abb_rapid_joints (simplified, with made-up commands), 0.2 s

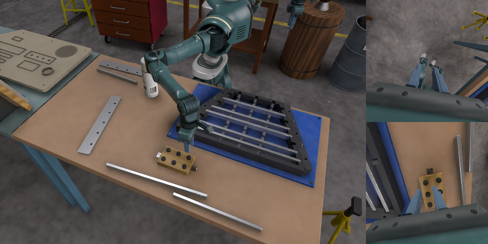R joints 92 121 -88 88 -92 88 -40, 165 -698 112, 7 -7 -99, 12 -99 8, 28. L joints 123 65 -102 129 112 -96 86, 325 246 209, 0 0 -100, 38 -92 0, 28. Torso joints 469. Base. Camera 420 -1234 936, -31 58 -75, 89 46 0
T_ROB_R: MoveAbsJ [91.9,120.8,-87.8,88.5,-92.5,88.2,-39.5], v10, fine, tool0;
T_ROB_R: g_MoveTo 27.8;
T_ROB_L: MoveAbsJ [123.1,65.4,-101.8,129.0,112.2,-96.1,85.7], v10, fine, tool0;
T_ROB_L: g_MoveTo 28.1;
Set_torso [468.6];
Set_base [0.0,0.0,0.0];

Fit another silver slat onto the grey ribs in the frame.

T_ROB_R: MoveAbsJ [91.4,117.4,-87.6,75.6,-93.5,87.5,-49.6], v300, fine, tool0;
T_ROB_L: MoveAbsJ [123.0,65.4,-101.9,129.0,112.1,-96.0,85.7], v10, fine, tool0;
Set_base [-0.1,0.0,0.0];
